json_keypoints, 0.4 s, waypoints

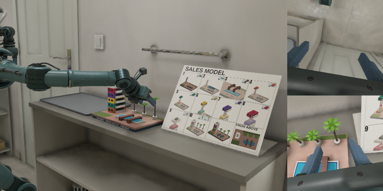R 486 -681 913, 80 10 -59, 12 -99 0, 58. L 324 262 985, 0 0 -100, 0 100 0, 110. Base. Camera -482 -1540 1216, 72 66 -21, 68 -74 2
{"right": {"points": [389.5, -692.3, 983.4, 481.2, -641.9, 912.9, 490.7, -719.3, 913.1]}, "left": {"points": [323.7, 262.1, 1105.3, 323.7, 326.9, 985.2, 323.6, 196.9, 985.5]}, "base": [0.0, 0.0, 0.000]}

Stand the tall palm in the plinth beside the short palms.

{"right": {"points": [314.8, -694.8, 1017.7, 402.0, -617.7, 946.8, 419.7, -745.5, 947.1]}, "left": {"points": [323.7, 261.8, 1105.0, 323.8, 326.5, 984.9, 323.7, 196.5, 985.1]}, "base": [0.0, 0.1, 0.000]}
